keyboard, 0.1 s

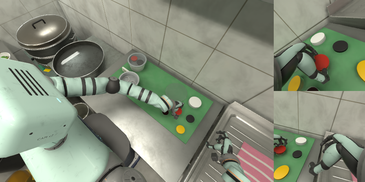R 348 651 102, -27 80 53, 78 -14 61, 40, tips 13 3 97, 13 75 97, 5 37 63. L 243 771 280, 21 95 -23, -74 0 -67, 32, tips 14 -9 92, 13 -69 92, 5 -37 58. Base. Camera 803, -2 87 49, 100 3 0

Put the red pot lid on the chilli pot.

L> a1 f1 w2 x2
